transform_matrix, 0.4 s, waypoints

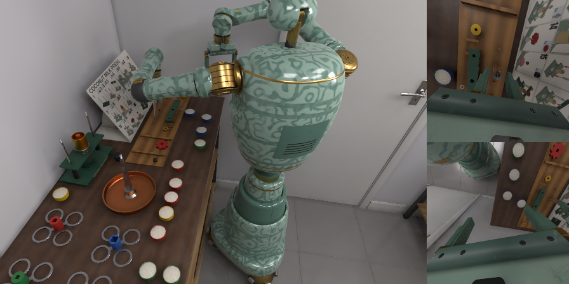R 313 160 314, 0 -1 -100, 0 100 -1, 110. L 426 457 117, -19 10 -98, 45 89 0, 34. Base. Camera -765 526 892, 71 -23 -67, -28 -96 4
right matrix: -1.000 0.001 -0.003 0.313 0.001 1.000 -0.007 0.160 0.003 -0.007 -1.000 0.314; gripper: 0.110
left matrix: -0.870 0.455 -0.188 0.426 0.445 0.891 0.097 0.457 0.211 0.001 -0.977 0.117; gripper: 0.034
base: 0.000 0.000 0.000

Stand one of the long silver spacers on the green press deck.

left matrix: -0.870 0.456 -0.186 0.426 0.445 0.890 0.097 0.456 0.210 0.002 -0.978 0.097
